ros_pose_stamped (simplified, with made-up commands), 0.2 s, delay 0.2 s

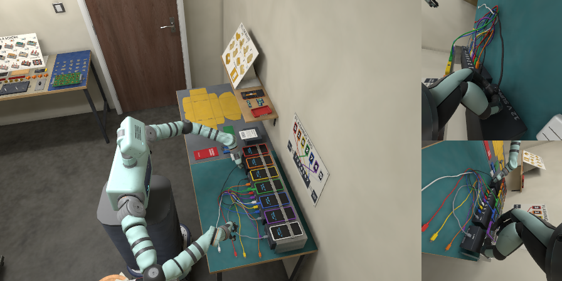R 530 -267 225, 56 -11 -82, 20 98 0, 11, tips 15 23 91, 14 56 92, 6 37 63. L 610 284 37, 45 8 -89, -13 99 2, 2, tips 17 -27 91, 16 -44 92, 6 -38 53. Base. Camera 446 -914 1635, -2 67 -75, 100 -1 -3
right_pose: {position: {x: 0.5298, y: -0.2671, z: 0.2252}, orientation: {x: 0.096, y: 0.949, z: -0.028, w: 0.299}}
right_gripper: {position: 0.0107}
right_thumb: {thumb_x: 0.0146, thumb_y: 0.0230, thumb_z: 0.0909}
right_index: {index_x: 0.0145, index_y: 0.0557, index_z: 0.0916}
right_middle: {middle_x: 0.0055, middle_y: 0.0368, middle_z: 0.0626}
left_pose: {position: {x: 0.6100, y: 0.2839, z: 0.0372}, orientation: {x: -0.060, y: 0.970, z: 0.026, w: 0.234}}
left_gripper: {position: 0.0015}
left_thumb: {thumb_x: 0.0168, thumb_y: -0.0269, thumb_z: 0.0912}
left_index: {index_x: 0.0158, index_y: -0.0443, index_z: 0.0918}
left_middle: {middle_x: 0.0056, middle_y: -0.0377, middle_z: 0.0531}
base: {forward: 0.0000, left: 0.0000, turn_left: 0.000}

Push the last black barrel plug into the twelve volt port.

right_pose: {position: {x: 0.5306, y: -0.2667, z: 0.2248}, orientation: {x: 0.096, y: 0.949, z: -0.028, w: 0.299}}
right_gripper: {position: 0.0105}
right_thumb: {thumb_x: 0.0145, thumb_y: 0.0231, thumb_z: 0.0909}
right_index: {index_x: 0.0142, index_y: 0.0549, index_z: 0.0914}
right_middle: {middle_x: 0.0055, middle_y: 0.0369, middle_z: 0.0627}
left_pose: {position: {x: 0.6143, y: 0.2860, z: 0.0369}, orientation: {x: -0.061, y: 0.970, z: 0.026, w: 0.235}}
left_gripper: {position: 0.0000}
left_thumb: {thumb_x: 0.0165, thumb_y: -0.0453, thumb_z: 0.0805}
left_index: {index_x: 0.0198, index_y: -0.0274, index_z: 0.0795}
left_middle: {middle_x: 0.0056, middle_y: -0.0377, middle_z: 0.0530}
base: {forward: 0.0001, left: 0.0000, turn_left: 0.000}
